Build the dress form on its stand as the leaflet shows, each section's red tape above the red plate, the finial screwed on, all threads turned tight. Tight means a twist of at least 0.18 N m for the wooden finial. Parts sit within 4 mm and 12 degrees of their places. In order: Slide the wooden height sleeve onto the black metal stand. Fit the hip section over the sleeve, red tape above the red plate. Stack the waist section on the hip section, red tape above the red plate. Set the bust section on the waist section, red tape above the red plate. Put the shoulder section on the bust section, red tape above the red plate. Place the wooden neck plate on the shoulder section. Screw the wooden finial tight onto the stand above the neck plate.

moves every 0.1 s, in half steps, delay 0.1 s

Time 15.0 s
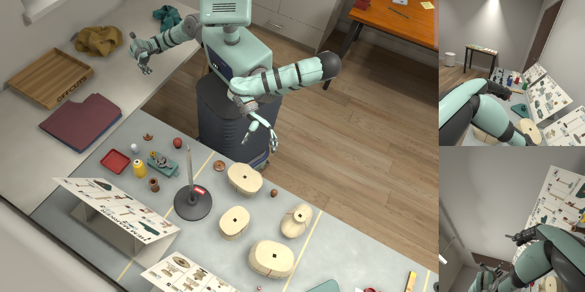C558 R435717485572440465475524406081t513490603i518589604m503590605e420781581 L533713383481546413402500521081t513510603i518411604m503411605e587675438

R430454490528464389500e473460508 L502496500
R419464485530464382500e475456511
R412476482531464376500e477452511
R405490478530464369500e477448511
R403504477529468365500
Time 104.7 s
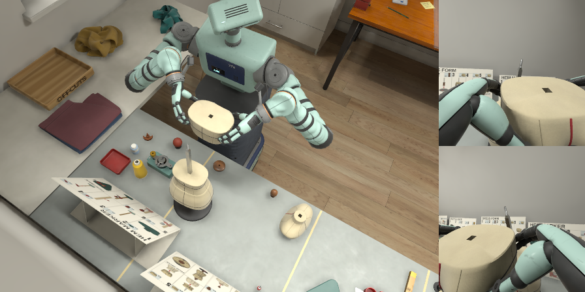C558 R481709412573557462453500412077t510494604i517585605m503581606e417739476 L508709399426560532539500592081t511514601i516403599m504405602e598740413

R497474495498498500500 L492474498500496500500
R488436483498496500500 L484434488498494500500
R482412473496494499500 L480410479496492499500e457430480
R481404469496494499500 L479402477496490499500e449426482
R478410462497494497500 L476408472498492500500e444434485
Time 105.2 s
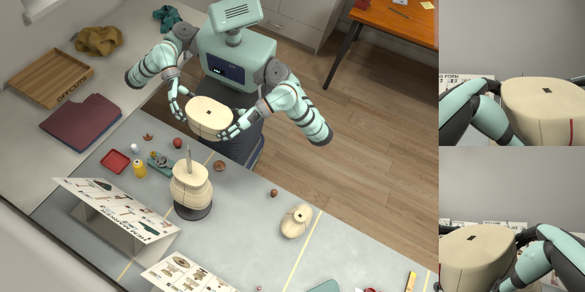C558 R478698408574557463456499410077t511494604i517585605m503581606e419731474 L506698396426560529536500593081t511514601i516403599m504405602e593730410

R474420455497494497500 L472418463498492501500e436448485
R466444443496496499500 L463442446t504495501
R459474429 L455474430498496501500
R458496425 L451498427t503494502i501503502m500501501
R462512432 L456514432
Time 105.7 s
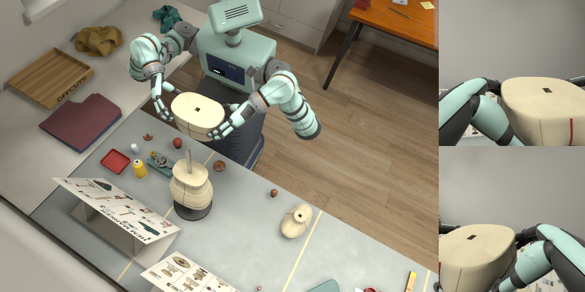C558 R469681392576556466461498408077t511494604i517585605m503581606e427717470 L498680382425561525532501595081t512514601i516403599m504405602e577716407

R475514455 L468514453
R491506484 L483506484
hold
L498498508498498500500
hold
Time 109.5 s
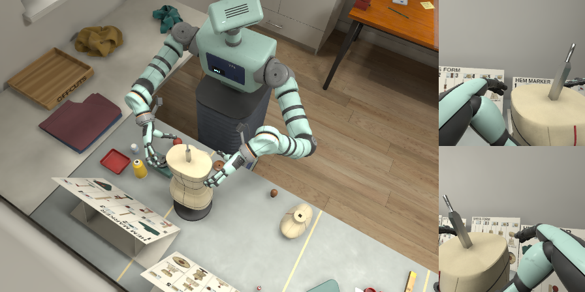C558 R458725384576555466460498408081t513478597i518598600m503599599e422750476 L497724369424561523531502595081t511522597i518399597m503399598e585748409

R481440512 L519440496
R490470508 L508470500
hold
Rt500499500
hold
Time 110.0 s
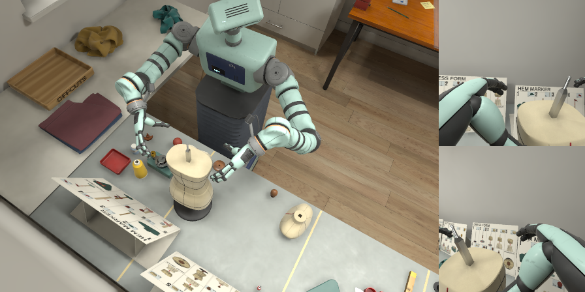C558 R453713386576555466461498408081t512478596i517601597m503602598e420742475 L501713368424561523531502595081t513522596i517399597m503399598e586740408

R502498519500502500500t500504503i500495504m500494504 L518510502500494500500t500496503i500504503m500506504
R502502546500506498500t500511507i500490507m500489507 L553534500500484500500t500489507i500510507m500511507e543532518
R502504564500506500500t500512506i500488507m500488506 L577548497500478500500t500489506i500511507m500512506e565544531
R503506568502506500500t500509505i500485506m500487504 L583552495502478500500t500491505i500513506m500513504e569542539
R503506568502506500500t500508503i500485503m500488502 L583554495502478500500t500492503m500511501e564540544
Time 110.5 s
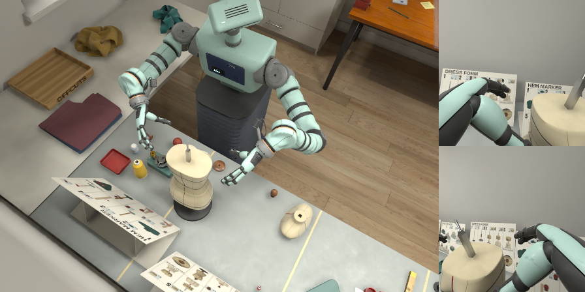C558 R454714394575555463457498410081t513486602i517594602m503593604e416746479 L511720367422561515521502598081t513515602i517406602m504407604e595746412

R503508566502506500500t500511502i500490501m500490501 L581556494502476499500t500495502m500504501e559542547
R501506566502506499500t500512501i500491500m500488500 L579556494502476499500i500504500m500504500
R502506564502506499500t500512500i500496500m500489500 L581556494502476499500t500497501i500504500m500502500
R501506556502504500500t500510500i500495500m500495500 L581556496500474500500t500496501i500502501m500501500
R502504546502504500500t500504500i500495500m500496500 L581558498500472500500t500484502i500509501m500505500e531552554
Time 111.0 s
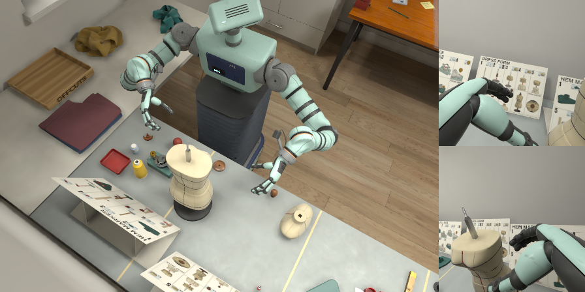C558 R454717411572555458451499413062t513501605i517576605m503575605e407751489 L534735364420560499498500600077t513507604i517417605m504418605e612757426

R501500533t500504500 L579560498502472499500t500497500i501500500m500501500e523552552
R499500520502500500500t500504500i500498500 L577562497502468499500t500489502i500508501m500505500e518550555
R499500512502500500500t501515499i500492500m500494499 L576562499500466500500t500506499i500496499m500498500e514550557
Rt500501500i500498500m500499500 L576560501500466500500e509550558
Ri501500500 L576562501500464498500t500506498e501550556
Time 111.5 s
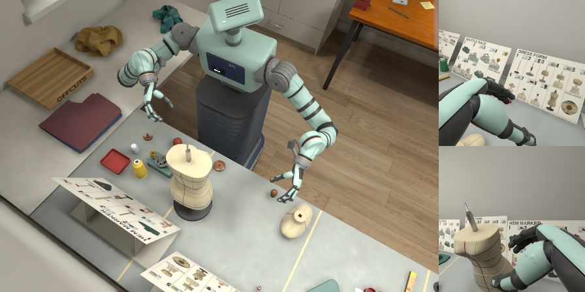C558 R455718419571556457449500414047t513511605i517570605m503570605e403751493 L556752362423560476470500595063t513497606i518423607m504421605e619771443

L576562501500464498500e496548554
Rt500496500i500502500 L576562501500464500500
L576562501500464500500
L576562501500462498500
L574562499500462500500
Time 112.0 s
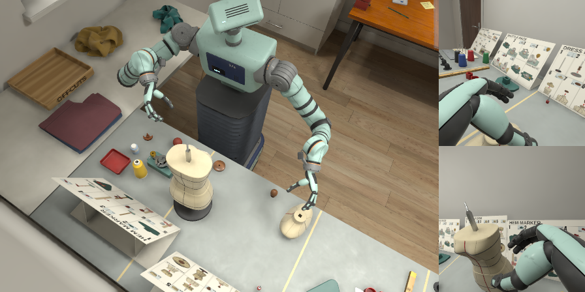C558 R455718419571556457449500414049t513508605i518570605m503570605e403751493 L578770361435560452440499580072t513503605i517419606m504419605e619784459

L557548501500472500500
L526522502
hold
L500498502500498500500
hold
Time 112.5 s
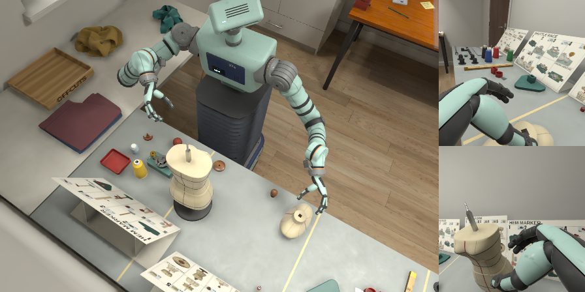C558 R455718419571556457449500414050t513508605i517570605m503570605e403751493 L590780360446560441426499567072t513503604i517419606m504419605e615790465

hold
L493522494t500495500i500504500m500505500
L487546487499500498500
L483554486i500504500
L484550488t500491500i500505500m500503500
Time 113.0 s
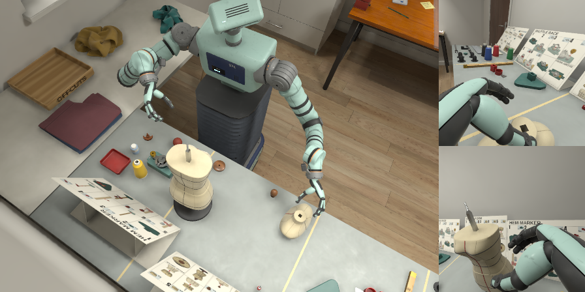C558 R455718419571556457449500414050t513508605i517570605m503570605e403751493 L589786359446560441426500567066t513500605i517422606m504422605e612792466

L488536491t500499500i500501500m500501500
L493524494t500501500
L495518497m500499500
L494518499
L496510499
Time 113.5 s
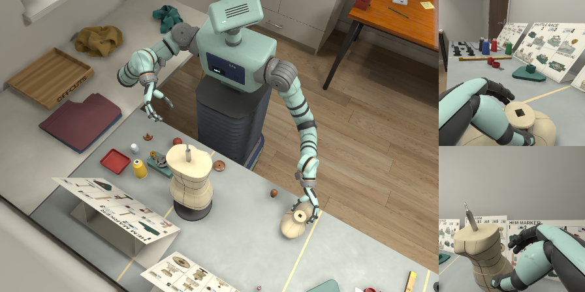C558 R455718419571556457449500414050t513508605i517570605m503570605e403751493 L586797355447560440426500567061t513497605i517424606m504424605e608796466

hold
hold
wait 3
L500494500
hold
hold
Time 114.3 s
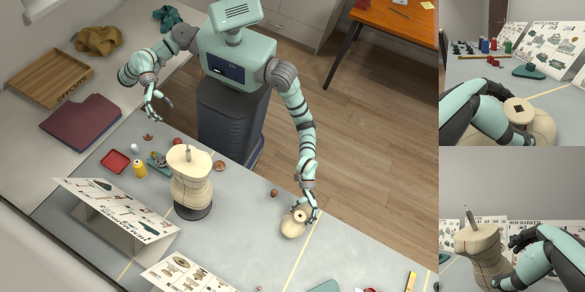C558 R455718419571556457449500414050t513508605i517570605m503570605e403751493 L586798355447560440426500567062t513498605i517424606m504423605e607796466

hold
Lt500496500i500504500m500505500
hold
Lt500496500i500504500m500505500
Lt500496500i500504500m500505500
Lt500496500i500504500m500502500
Lt500496500i500504500m500499500
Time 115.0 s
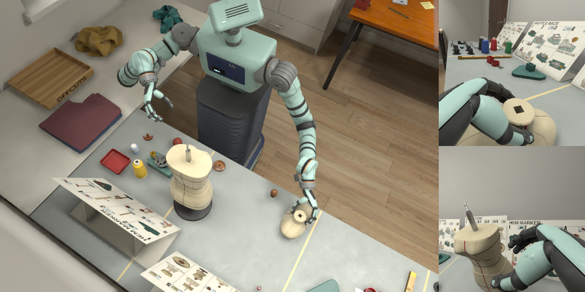C558 R455718419571556457449500414050t513508605i517570605m503570605e403751493 L586798355447560440426500567053t513494605i517428606m504428605e607796466

Lt500501500i500504500m500499500
Lt500500499i501500500m500501500
Lt501487499i500508499m500506499
Lt502472495i500516497m500510498
Lt503464491i499522495m500513497
Lm500512498
Lt503464490i499524495m500515498
hold
Lm500515497
hold
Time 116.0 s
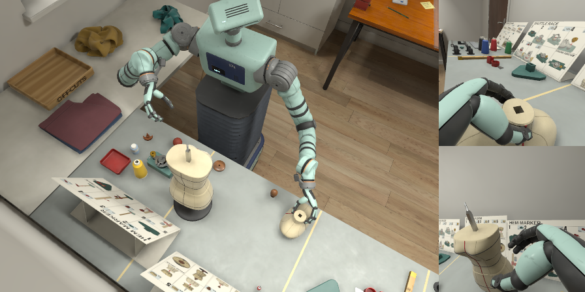C558 R455718419571556457449500414050t513508605i517570605m503570605e403751493 L586798355447560440426501567047t513490605i518433605m504430606e607796466

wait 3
L500498502
hold
hold
L500486502
L497468503
L492438506500502500500
L485414511500506500500e521476472
L474410516500512500500
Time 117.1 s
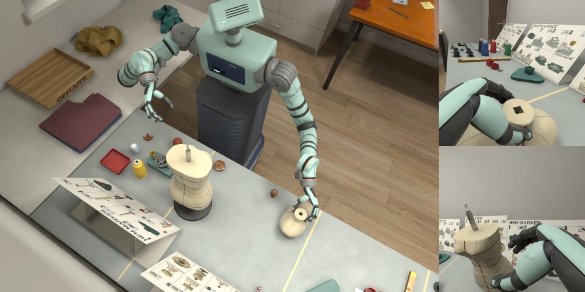C558 R455718418571556458449500414050t513508605i517570605m503570605e403751493 L585791355446560441426500567046t513490605i517433605m503430605e608795464

L463414520500518500500
L456418523500522500500
L451422526500524502500
L451424528500524502500
L451422526498524500500
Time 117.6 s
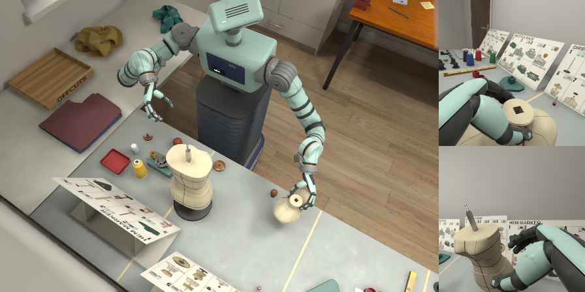C558 R455718419571556458449500414050t513508605i517570605m503570605e403751493 L574769361437560450438500579046t513490605i517433605m503430605e614787456

L451422526498524500500
L451424526500524500500
L451422526500524500500
L451422528500522502500
L451422528500522502500
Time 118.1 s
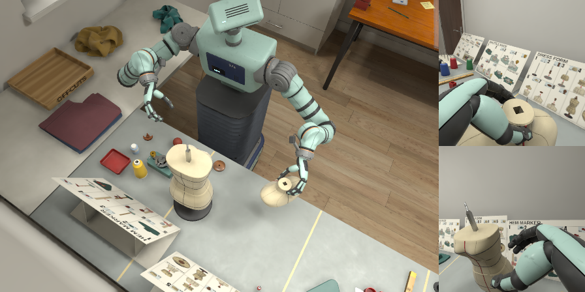C558 R455718419571556457449500414050t513508605i517570605m503570605e403751493 L560749368428560465457501590046t513490605i517433605m503430605e620773445

L451422526500524500500
L451424526500524500500
L449426527500524502500
L444430528500526502500e485444460
L441434532500528502500
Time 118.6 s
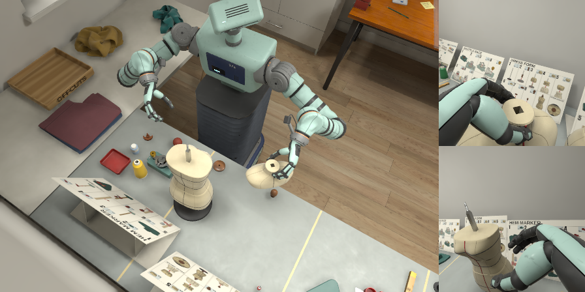C558 R455718419571556457449500414050t513508605i517570605m503570605e403751493 L546730375422560482477500597046t513490605i517433605m503430605e621755435

L439442533500530502500
L435446532500530502500
L435448532500530502500e469456464
L435448534500532502500e463462463
L433448534500532502500e456462461
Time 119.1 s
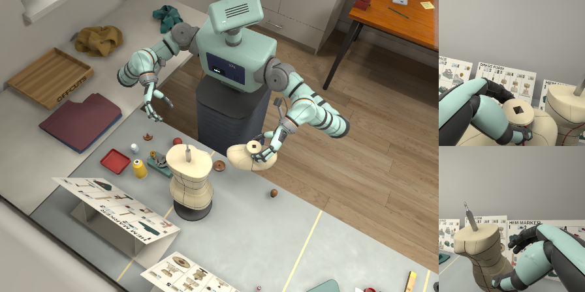C558 R455718419571556457449500414050t513508605i517570605m503570605e403751493 L529715384420560503504500600046t513490605i517433605m503430605e616740425

L433448534500530502500e448468459
L433448534500530502500e438472457
L431450533500530502500
L431450533500530502500
L435452532500528502500
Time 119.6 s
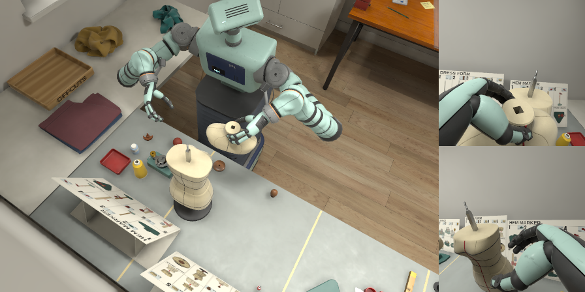C558 R455718419571556457449500414050t513508605i517570605m503570605e403751493 L511702393425560526533500594046t513490605i517433605m503430605e602730414

L460468522500518502500
L486486509
hold
L501496502500500502500
L500490502t502464489
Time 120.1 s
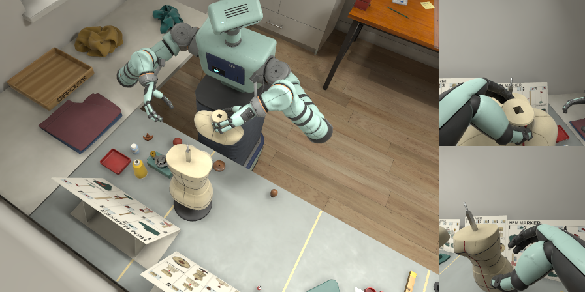C558 R455718419571556457449500414050t513508605i517570605m503570605e403751493 L502696397429560536545500589046t513490605i517433605m503430605e592726410

L487462493498500501500
L475430482496500499500e444458485
L468418478496500499500e431446486
L465424473496500499500e432446492
L457448463e430464492
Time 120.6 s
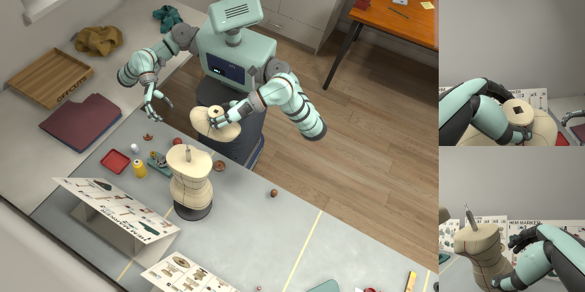C558 R455718419571556457449500414050t513508605i517570605m503570605e403751493 L498684393429561536546501589046t513490604i517433606m503430605e583718408

L449474453498498501500e428484492
L443492444
L443494444498498501500
L450508451
L459516464
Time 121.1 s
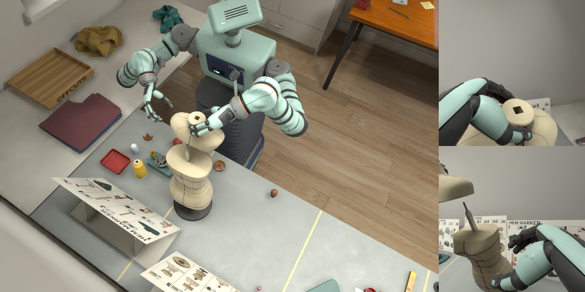C558 R454718418571556457449500414050t513508605i517570605m503570605e403751493 L484678379430562535546502589046t513490604i517433606m503430605e564711407

L476512480
hold
hold
hold
hold
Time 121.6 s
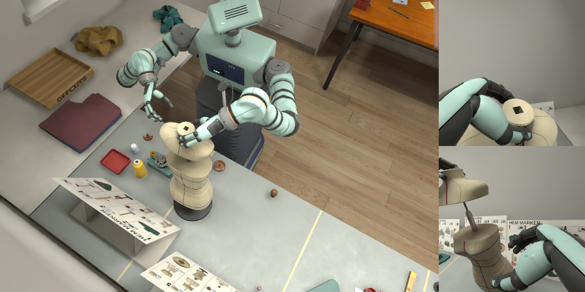C558 R455718419571556457449500414050t513508605i517570605m503570605e403751493 L478680374429562535546503589046t513490604i517433606m503430605e559712407

hold
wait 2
L501498502500500498500
L501504502501498496500
L499516504
L501526504500500498500
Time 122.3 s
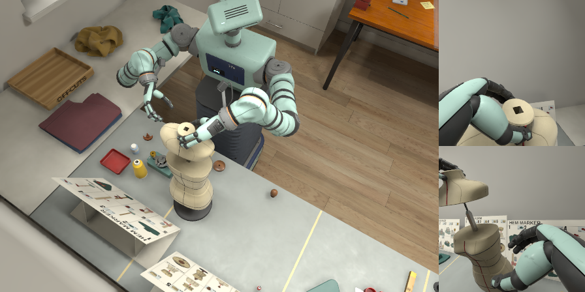C558 R455718419571556457449500414050t513508605i517570605m503570605e403751493 L478681373430562534545502589046t513490604i517433606m503430605e559712407

L501536502
L501542502
L501552502
L501562502
L501560502
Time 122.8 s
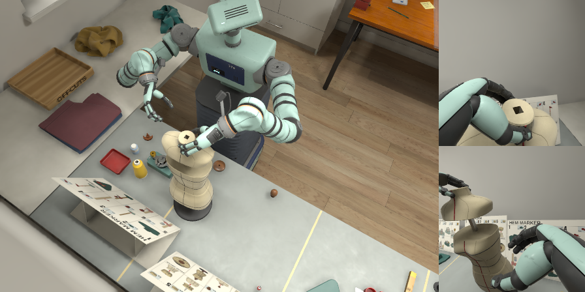C558 R455718419571556457449500414050t513508605i517570605m503570605e403751493 L478693373430563534545501589046t512490604i517433606m503430605e563720405

L501552502
L501538504
L501524504
L501510502
hold
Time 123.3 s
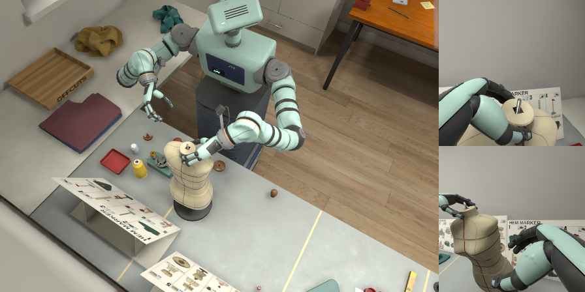C558 R455718419571556457449500414050t513508605i517570605m503570605e403751493 L478707373430563534545501589046t512490604i517433606m503430605e568730404

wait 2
Lt501481497i500512498m500507499
Lt500499500i500500501m500501500
L501496504t500501500i500499500m500499500
L501494504t500501500i500499500m500498500
Lt500501500i500499500m500498500
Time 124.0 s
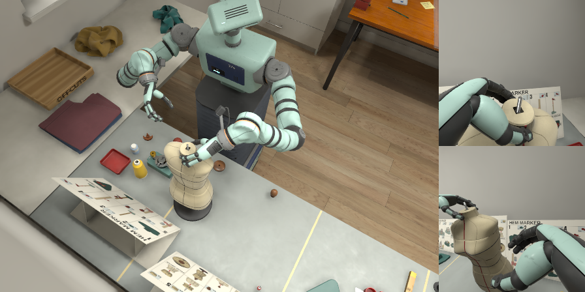C558 R455718419571556457449500414050t513508605i517570605m503570605e403751493 L478707373430563534545501589050t513492604i518431606m504429606e568730404

L501492502t500502500i500498500m500497500
L511488498t500509500i500492500m500492500
L520486492t500512500i500487500m500488500
L527480490t500509500i500490500m500491500
L532474487i500496499m500496499
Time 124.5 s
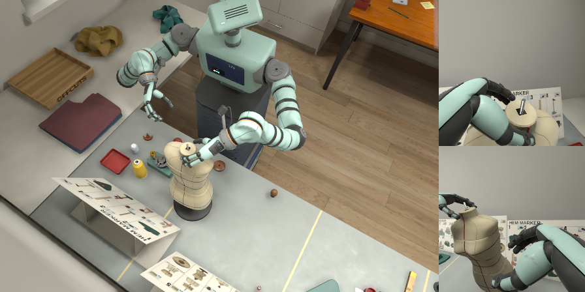C558 R455718419571556457449500414050t513508605i517570605m503570605e403751493 L480705372430563534545501589066t512500605i518423606m504421606e569729404

L539468484m500501499
L541466483t500499500
L527476490m500501500
hold
hold
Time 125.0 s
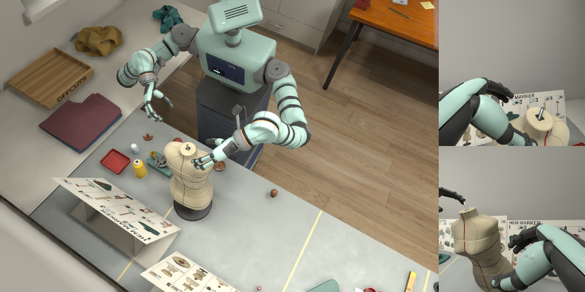C558 R455718419571556457449500414050t513508605i517570605m503570605e403751493 L489698368430563535545501589073t512503605i518419605m504418605e572725405

hold
hold
L538510513494510492500t500501500i500499500m500499500e516510502
L577524524490520483500
L591530525488524479500i500499500
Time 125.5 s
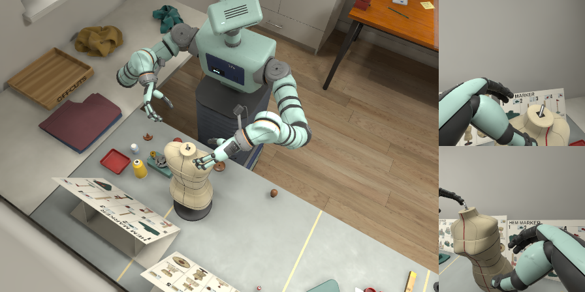C558 R454718419571556458449500414050t513508605i517570605m503570605e403751493 L492700369433565535548502588072t512503605i518419605m504418605e574726405

L590534527487526478500
L579544533485526478500
L563556537487524478500
L540570542488522481500
L518580547489520485500e530548513
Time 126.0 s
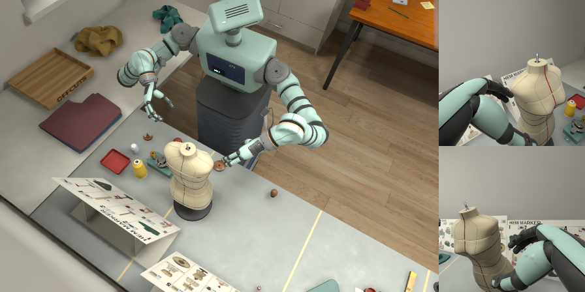C558 R455718419571556458449500414050t513508605i517570605m503570605e403751493 L515712377455581538566502575074t512504604i518418605m504417605e591730409

L501584549490516489500e520560513
L489586547490514491500e513560513
L485588548490512491500e507556512
L485586548492512492500e505558513
L485586548492514492500e501558515
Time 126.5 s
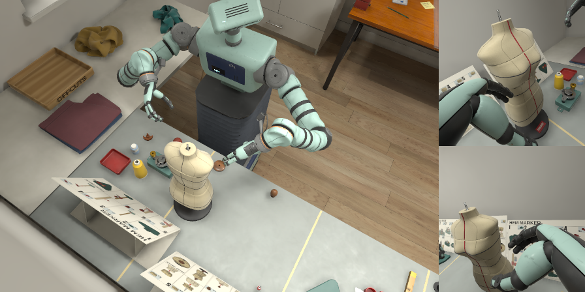C558 R455718419571556458449500414050t513508605i517570605m503570605e403751493 L515737389469589533576502565074t512504604i518418605m504417605e599745414

L485584548490512491500e498558518
L487584548490512491500e497560520
L487586548492512492500e495560521
L485586546492512492500e493560523
L483584545490512491500e490560526
